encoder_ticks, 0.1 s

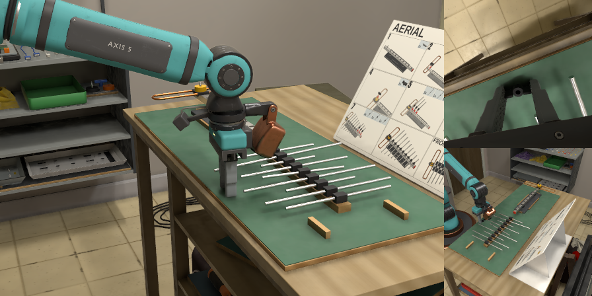R joints 13 -3 111 0 71 -1, 600 -127 26, 0 0 -100, 20 98 0, 34. Base. Camera 145 -1099 502, 39 85 -35, 91 -42 -3
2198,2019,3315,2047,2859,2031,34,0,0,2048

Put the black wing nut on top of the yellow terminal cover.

2199,2016,3304,2047,2873,2031,0,0,0,2048
